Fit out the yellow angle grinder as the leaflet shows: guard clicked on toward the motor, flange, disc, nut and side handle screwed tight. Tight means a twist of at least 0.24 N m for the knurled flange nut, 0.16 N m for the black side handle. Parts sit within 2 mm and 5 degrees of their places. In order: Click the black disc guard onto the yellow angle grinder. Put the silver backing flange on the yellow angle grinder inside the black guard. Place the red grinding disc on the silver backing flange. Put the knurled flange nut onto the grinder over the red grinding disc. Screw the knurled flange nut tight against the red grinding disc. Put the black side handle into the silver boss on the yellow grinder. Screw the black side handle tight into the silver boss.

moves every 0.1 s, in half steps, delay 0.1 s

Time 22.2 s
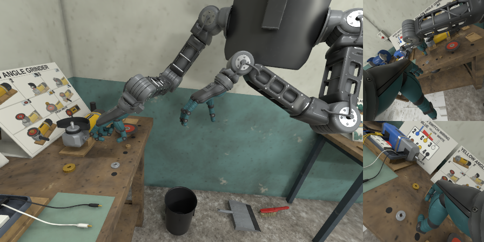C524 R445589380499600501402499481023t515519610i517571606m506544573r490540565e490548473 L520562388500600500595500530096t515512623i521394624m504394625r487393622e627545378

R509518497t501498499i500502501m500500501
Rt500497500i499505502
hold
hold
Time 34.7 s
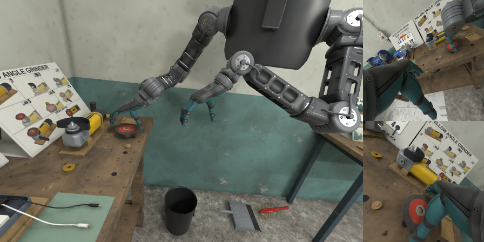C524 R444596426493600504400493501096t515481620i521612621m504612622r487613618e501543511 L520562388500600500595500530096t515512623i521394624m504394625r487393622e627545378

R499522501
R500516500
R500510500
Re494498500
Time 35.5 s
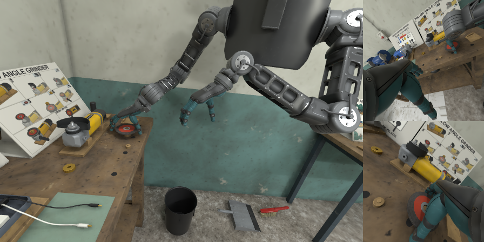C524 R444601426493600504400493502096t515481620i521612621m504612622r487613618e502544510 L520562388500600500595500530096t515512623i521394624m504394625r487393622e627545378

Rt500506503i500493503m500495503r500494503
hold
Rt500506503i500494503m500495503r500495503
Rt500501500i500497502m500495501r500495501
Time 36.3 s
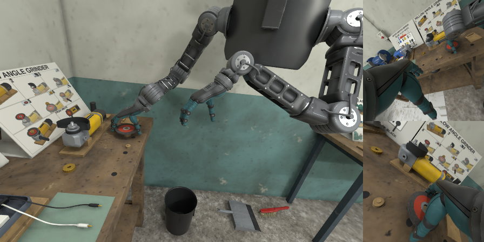C524 R444601426493600504400493502096t515484621i521607623m504603625r488603621e502544510 L520562388500600500595500530096t515512623i521394624m504394625r487393622e627545378

Ri500502499m500494500r500495500
Rm500494501r500495500
Rm500494501r500494500
Rt500503501m500499500r500502500
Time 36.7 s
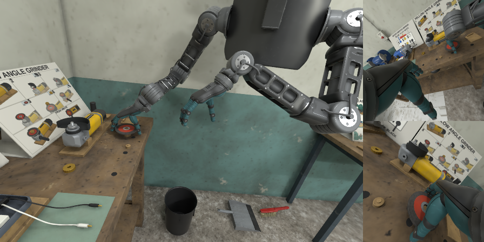C524 R444601426493600504400493502096t515484621i521609622m504596625r488596621e502544510 L520562388500600500595500530096t515512623i521394624m504394625r487393622e627545378

Rt500508503i500498501
Rt500512503i500495501m500499499
Rt500512503i500495502m500496500
Ri500496501m500494500
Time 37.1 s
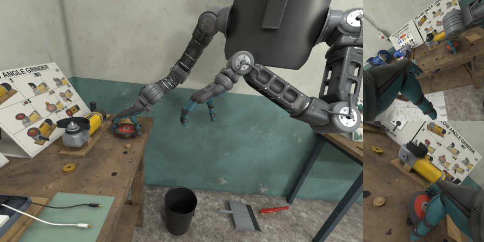C524 R444601426493600504400493502096t515488623i521606623m504596625r488598621e502544510 L520562388500600500595500530096t515512623i521394624m504394625r487393622e627545378

R497494500t500512503i500493503m500489500r500496500
R497484500m500490500
R490466493501504501500
R479446481501510504500t499512503i499495502
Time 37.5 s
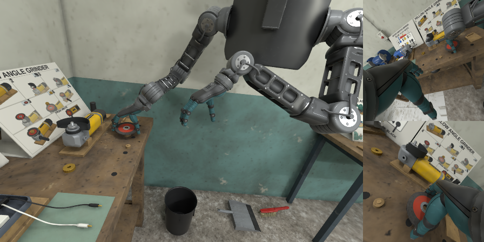C524 R444599426493600504400493502095t516489623i521604625m504594625r488594621e502544510 L520562388500600500595500530096t515512623i521394624m504394625r487393622e627545378

R465428462503518509500
R451416450502524511500e460514422
R443410444504528513500e451510406
R438406443504530516500e449504398
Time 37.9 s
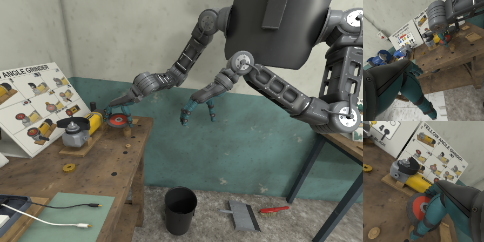C524 R436585418488599507402487515096t515488623i521605625m503593625r488594621e497546501 L520562388500600500595500530096t515512623i521394624m504394625r487393622e627545378

R436414440504534516500i499494502m501494500
R429430432502536517500
R422456425501538521500
R417488419501542524500
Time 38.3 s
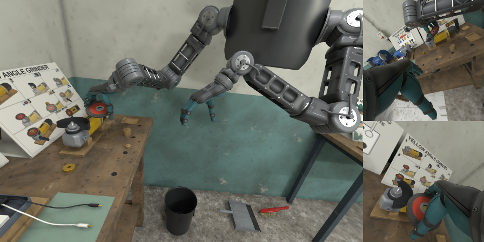C524 R422569406479597513411476538096t515488623i521604625m503594625r488594621e487546478 L520562388500600500595500530096t515512623i521394624m504394625r487393622e627545378

R421514424499540523500
R432526432498532521500
R453526456498520515500
R478522479
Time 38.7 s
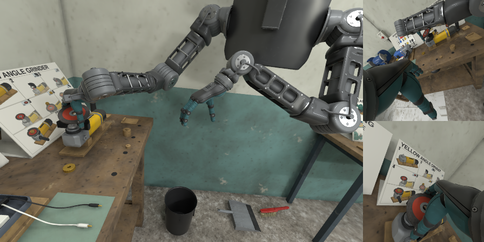C524 R406571392469593519428464559096t515488623i521604625m503594625r488594621e484540450 L520562388500600500595500530096t515512623i521394624m504394625r487393622e627545378

R496516496500502503500
R501510501499500501500
hold
Rt499512503i499496501m501493500
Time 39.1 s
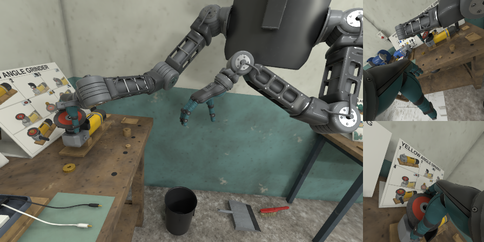C524 R405574390468593519430463561096t515488623i521604625m503594625r488594621e484538445 L520562388500600500595500530096t515512623i521394624m504394625r487393622e627545378

hold
hold
R501502501497496506500
R503504500492494512500
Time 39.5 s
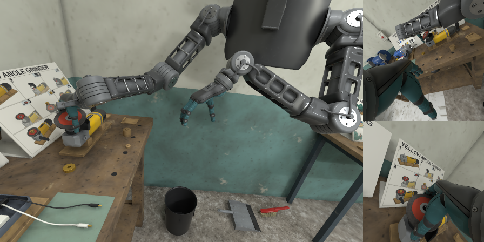C524 R405574390467593519430463561096t514487622i521604625m504593625r488594621e484538445 L520562388500600500595500530096t515512623i521394624m504394625r487393622e627545378

R504506502489492518500
R503506500489492518500
R503504500492494515500
Re498504515
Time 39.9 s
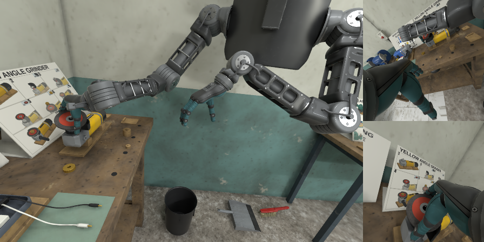C524 R405575390456589511431459559096t514487622i521603625m504593625r488594621e486541451 L520562388500600500595500530096t515512623i521394624m504394625r487393622e627545378

R500502500498498504500
Rt501514504i498498501
R500500500
hold
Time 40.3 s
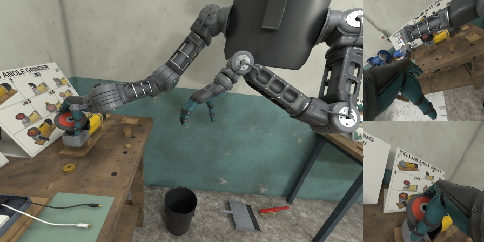C524 R405575390453588509431457559096t515487623i521604625m503594625r488594621e485542453 L520562388500600500595500530096t515512623i521394624m504394625r487393622e627545378

hold
R499504501499500499500t499512503m502491500
R500508503497500500500
R500512503497500500500
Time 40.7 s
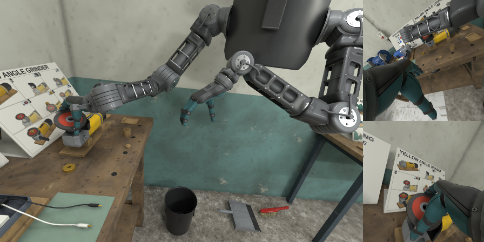C524 R405575390453588509431458559096t515488623i520605624m504595625r488594621e485542453 L520562388500600500595500530096t515512623i521394624m504394625r487393622e627545378

R500514500
R500512497
R501510499
hold
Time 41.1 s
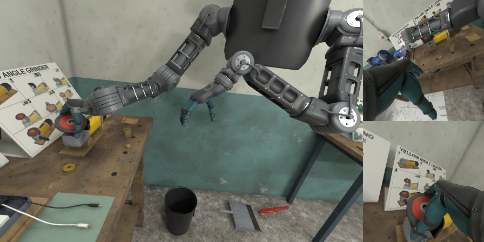C524 R405578390453588508431458560096t515488623i520605624m504595625r488594621e486542453 L520562388500600500595500530096t515512623i521394624m504394625r487393622e627545378

R500504500
hold
Rt499511503i499496501m501492500
hold
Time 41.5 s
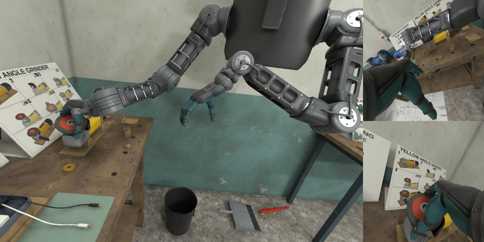C524 R405579390453588508431458560096t515488623i520605624m504595625r488594621e486542453 L520562388500600500595500530096t515512623i521394624m504394625r487393622e627545378

hold
hold
hold
Rt499506502i500499501m500495501
Rt500499500i500500501m500499500
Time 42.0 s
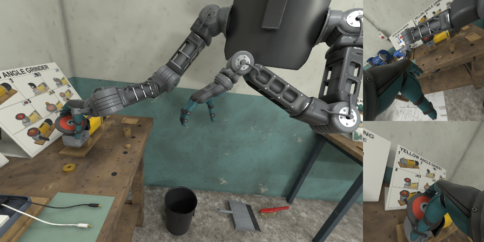C524 R405579390453588508431458560096t515487623i520604624m504595625r488594621e486542453 L520562388500600500595500530096t515512623i521394624m504394625r487393622e627545378

Rt500498499i500501499m500502500r500502500
Rt500496498i500503499m500504500r500505500
Rt500491495i500509496m500516497r500514499
Rt500493496i500506497r500516497
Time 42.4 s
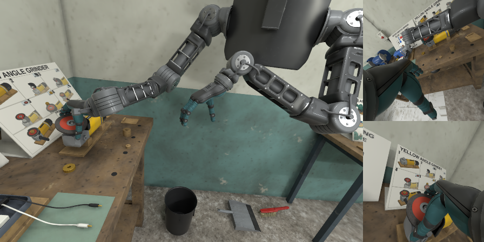C524 R405579390453588508431458560096t515484621i521608623m504599625r488598622e486542453 L520562388500600500595500530096t515512623i521394624m504394625r487393622e627545378

Rt500497497i500502498
Rt502503501m500502499
Rt501505503
Rt499504502
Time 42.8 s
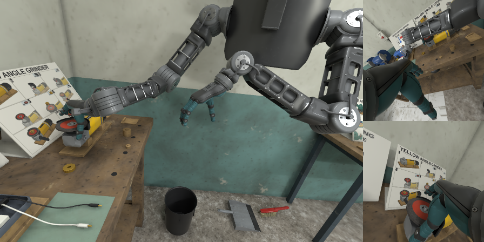C524 R405579390453588508431458560096t516480619i521608623m504611623r488612619e486542453 L520562388500600500595500530096t515512623i521394624m504394625r487393622e627545378

Rt502502501
Rt500501500
R500492500
R500476500t498500500
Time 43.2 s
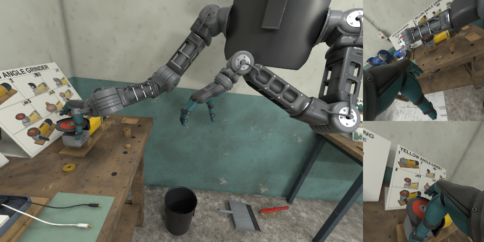C524 R405579390453588508431458560096t516483620i521608623m504611622r488612619e486542453 L520562388500600500595500530096t515512623i521394624m504394625r487393622e627545378

R500462500
R500458500
R500462500
R500474500
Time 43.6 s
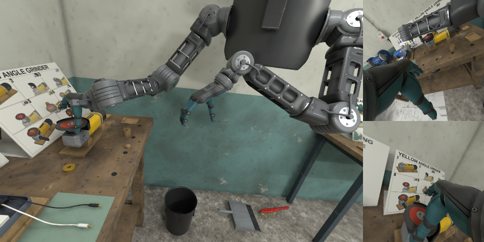C524 R405572390453588508431458560096t515483620i521608623m504611622r488612619e485542454 L520562388500600500595500530096t515512623i521394624m504394625r487393622e627545378

R500486500
hold
R500498500
hold
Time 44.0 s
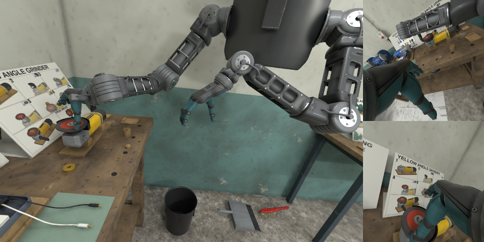C524 R405569390453588508431458560096t515483620i521608623m504611622r488612619e485542454 L520562388500600500595500530096t515512623i521394624m504394625r487393622e627545378

hold
Ri501504498
Rt500501501i501502499m501500501r500491502
Rt500503502i502500500m501498502r500460499
Rt500504502i502499500m502496502r501434474
Rt500504502i502499501m502496502r502444453
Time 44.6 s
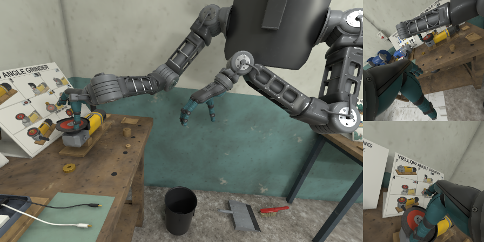C524 R405569390453588508431458560096t515483621i522606624m504611623r487596621e485542454 L520562388500600500595500530096t515512623i521394624m504394625r487393622e627545378

Ri501501500r501472452
hold
Rm500499500r501499491
Rr501500497
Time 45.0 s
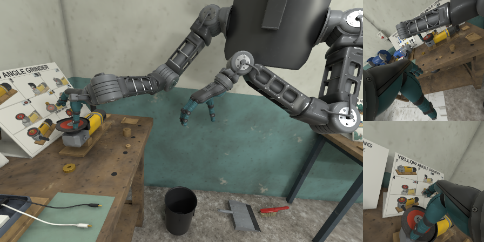C524 R405569390453588508431458560096t515488623i523606624m506607625r489540569e485542454 L520562388500600500595500530096t515512623i521394624m504394625r487393622e627545378

R502500490504492493500t500516502i500488501m500488500 L491500487500502500500
R507500472511474482500m500488500 L475504461500506500500
R512500451514456471500t500514501i501488500m500488500 L456506435500510500500
R515502437515442464500t500509499i501490499m500488500e481486504 L444508419500514500500
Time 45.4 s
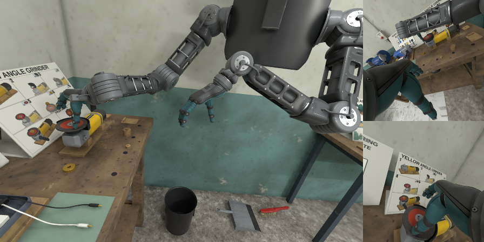C524 R406569388458590508425460553081t515500625i523595626m506597625r490540566e484541454 L518562385500600500596500528096t515512623i521394624m504394625r487393622e626544377

R518504431516434461500t500509499i500489500m500488500 L438508410500516500500
R517504430511430459500t500505500i500489500m500488500 L437508406500516500500
R518518431506432462500t500505500i500495500m500495500 L437510406500514500500
R517542436501434463500t500504500i500497500m500496500 L437510409499514501500
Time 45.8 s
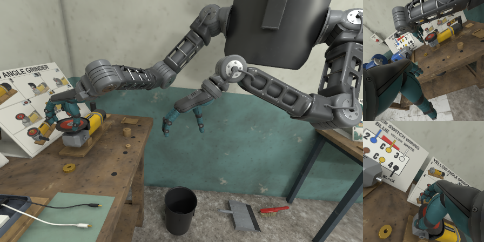C524 R411570375481598504403480511057t515511624i524582625m506583625r490540566e481538453 L506564368501600500598499518096t515512623i521394624m504394625r487393622e617537371

R515570451498448472500 L439510414500516503500e446444474
R508586473496472484500i500498500 L445508420500514503500e447430467
R503584492t500506499i500496499m500496499r500500498 L457506433499510501500e456434473
R500562500499498499500t500502500i500499500m500499500r499500500 L472504455499506501500e467454485
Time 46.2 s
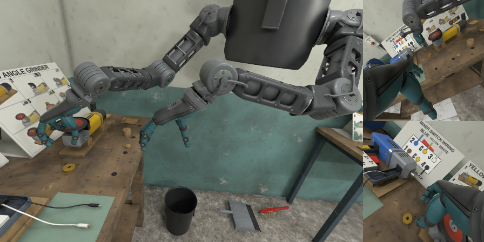C524 R414582364499600501403499477049t515514624i524579625m506579625r490540566e480537451 L494566350500600500600500508096t515512623i521394624m504394625r487393622e606525366

R500534503t500499500i500501500r500500501 L485504478500504500500e482474492
R500514500500500500500m500502500r500500501 L493502490
Rt500499500m500501500
hold
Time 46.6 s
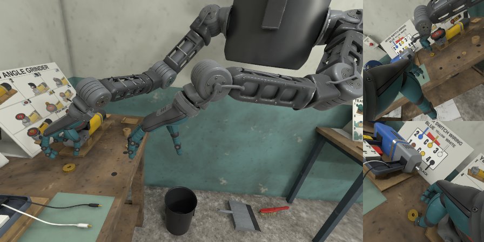C524 R414591364500600501403500476047t515515624i524578625m506578625r490540566e481538451 L490566344500600500600500505096t515512623i521394624m504394625r487393622e601518364

hold
R501522501
R503544500
R506554500
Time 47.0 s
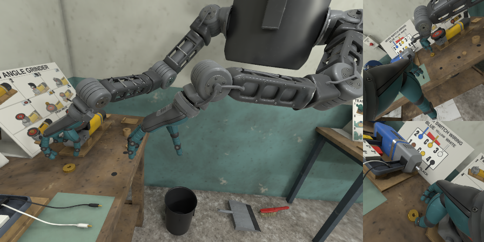C524 R414592364499600500403500476048t515515624i524578625m506578625r490540566e482538450 L490566344500600500600500505096t515512623i521394624m504394625r487393622e601519364

R503546497
R501538499
R500532500
R500522500
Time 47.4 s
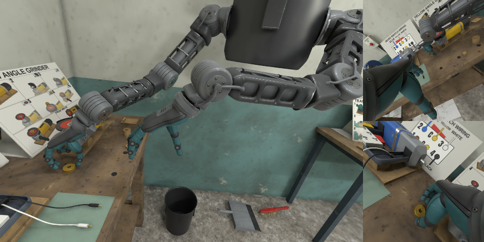C524 R414602364500600501403500476048t515515624i524578625m506578625r490540566e484539448 L490566344500600500600500505096t515512623i521394624m504394625r487393622e601519364

R500512500
hold
hold
R501504501t501507500i500494500m500495500
R501502501t501513500i500488500m500488500
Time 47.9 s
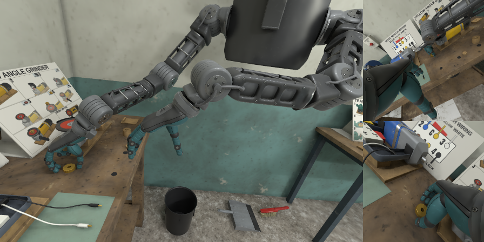C524 R414604364500600500403500476049t514514624i524578625m506578625r490540566e484539447 L490566344500600500600500505096t515512623i521394624m504394625r487393622e601519364

hold
R501502501t501510500i500495500m500495500
Rt501502500
R501502501t501510498i499496499m500495498r500500498
R501496501t502518496i499492498m500491497r500500497
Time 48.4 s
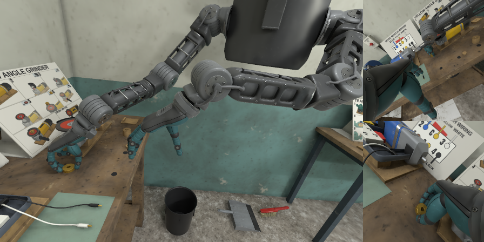C524 R414604364500600501403500476032t515522625i524568625m506569626r490540566e484539447 L490566344500600500600500505096t515512623i521394624m504394625r487393622e601519364

R501488501t502521494i499491497m500490496r500500497
R499474501t502521494i499489497m499488496r500500497
R497458500r500500497
R499428501r500500497
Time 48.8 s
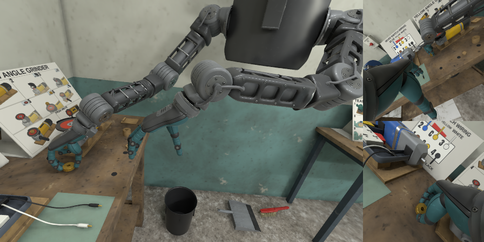C524 R415601364500600501403500476029t515524624i524567625m506568625r490540562e484539448 L490566344500600500600500505096t515512623i521394624m504394625r487393622e601519364

R500402500t501521494m500488496r500500497e479492519
R498390504500498500500e475488520
R495392513500492500500r500501497e474486525
R487408539500478500500e471488554
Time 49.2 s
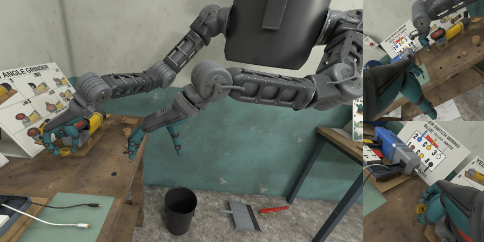C524 R414584364499600500403499476028t515524624i524566625m506567625r490540559e480538452 L490566344500600500600500505096t515512623i521394624m504394625r487393622e601519364

R479430569500464500500e464488588
R473460594501450499500r500501499
R469484599501444499500
R473500588501448499500
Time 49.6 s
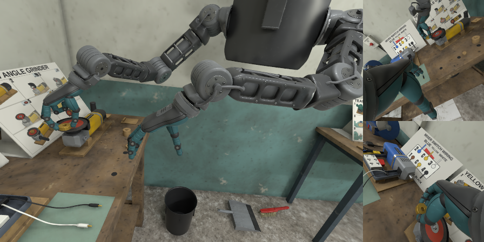C524 R411569376499600500411499455028t515524624i524566625m506568625r490541556e474535468 L490566344500600500600500505096t515512623i521394624m504394625r487393622e601519364

R479508571500460500500
R489512541499476499500
R495512515
hold
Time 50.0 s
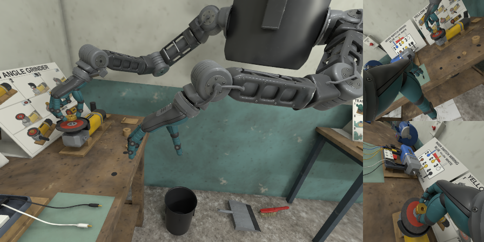C524 R407570391499600501428500431028t515524624i524566625m506568625r490542556e471531485 L490566344500600500600500505096t515512623i521394624m504394625r487393622e601518364

R499502499
hold
hold
hold
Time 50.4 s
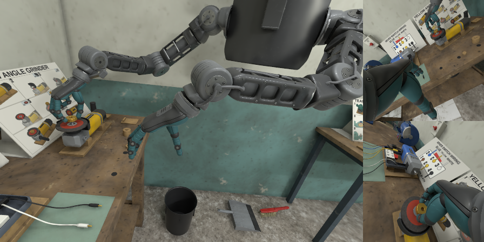C524 R407571391500600500428500430028t515524624i524566625m506568625r490542556e471531485 L490566344500600500600500505096t515512623i521394624m504394625r487393622e601518364

R500506497499500499500
R500510497499500496500
R500510497
R499506499
R500506500
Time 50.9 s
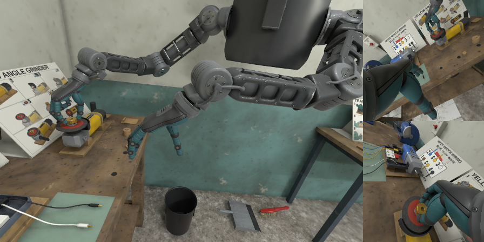C524 R407573390502600500428501430028t515523624i524566625m506567625r490542556e471532484 L490566344500600500600500505096t515512623i521394624m504394625r487393622e601518364

R500506500500506500500
R500506500500530500500
R500506500500558500500
R500506500500588500500
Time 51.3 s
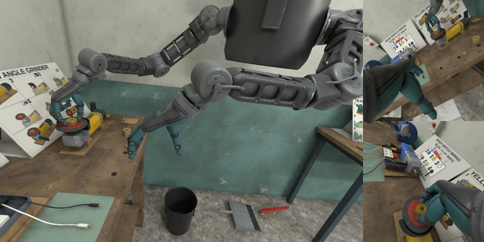C524 R407573390502600499423501436028t515523624i524565625m506567625r490542556e472533483 L490566344500600500600500505096t515512623i521394624m504394625r487393622e601518364

R500506500500610500500
R501504501500622500500
R501504501500626500500
R501504501500626500500
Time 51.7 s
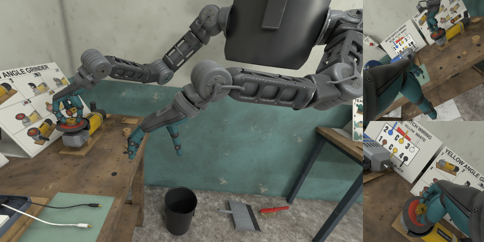C524 R406573390501600498400501500028t513523624i524565625m506567625r490542556e478539469 L490566344500600500600500505096t515512623i521394624m504394625r487393622e601518364

R503504500500624500500
R501504499501622499500e500444371
R501504499501618499500
R503504497501604501500t505522494i498492498r500501500
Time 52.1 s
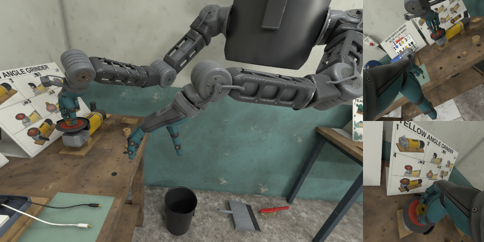C524 R406573391499600497435502576028t512523624i524565625m506567625r490542556e481534444 L490566344500600500600500505096t515512623i521394624m504394625r487393622e601519364

R503502497501584501500
R503500497500550500500t507522494
R503496497499522499500
R503496497
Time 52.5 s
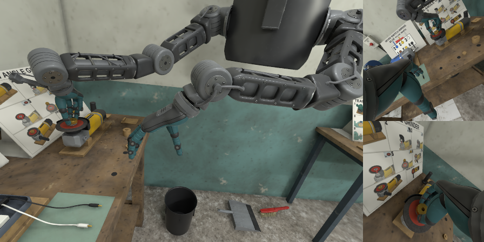C524 R406573391497600499487501599028t513524624i524566625m506568625r490543556e478518427 L490566344500600500600500505096t515512623i521394624m504394625r487393622e601519364

hold
R502498496500500500500
hold
hold
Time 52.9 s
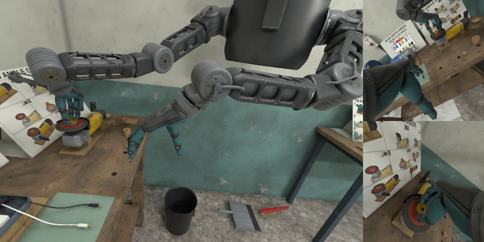C524 R407573391497600499490501599028t515524624i524567625m506568625r490543556e477517427 L490566344500600500600500505096t515512623i521394624m504394625r487393622e601519364

R499498499t501512498i499494499m500493498
R499498501500494500500t500501500i500499500m500499500
R499502501500472500500t500498500i500502500m500502500
R499506499503446500500t500497500i500504500m500504500
R499508499504416499500t500494500i500508500m500508500r500499502
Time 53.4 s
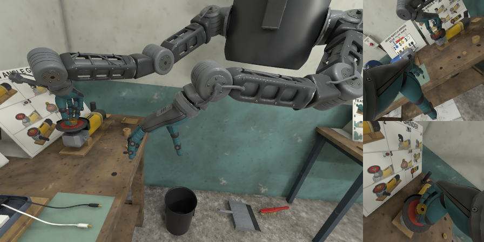C524 R406573391497600499482500598032t515522624i524568626m506569626r490543556e478521429 L490566344500600500600500505096t515512623i521394624m504394625r487393622e601519364

R501504499506396500500r500499505
R504502502507386502500t500498500m500504500r500497506e504572622
R507502499506384503500r500498506
R504502499504382502500r500499505
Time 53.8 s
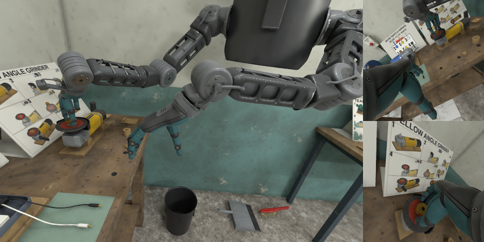C524 R407574391497600501425497566044t515517624i524576626m506576626r490541561e481536447 L490566344500600500600500505096t515512623i521394624m504394625r487393622e601519364

R501500499500382500500m500499500
R500500503499382499500e474490628
R497498503499384499500r500500501
R497498503499386499500t499501500
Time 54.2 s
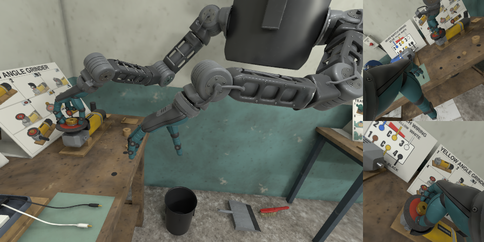C524 R407574390496600501401496490043t516517624i524576626m506576626r490540565e478539472 L490566344500600500600500505096t515512623i521394624m504394625r487393622e601519364

R496498501499390499500
R496498501499398499500
R493498504499408499500
R494498503497414497500
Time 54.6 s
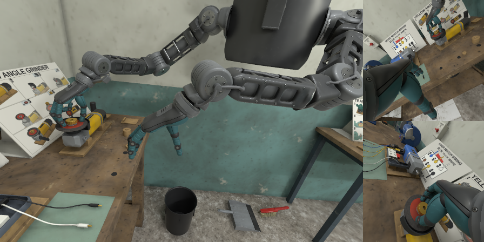C524 R408574390497600499436497423042t515518624i524576626m506575626r490540566e470530488 L490566344500600500600500505096t515512623i521394624m504394625r487393622e601519364

R493500501497414497500
R493498501499414499500
R493500501500410500500t500499500
R493500498500404500500
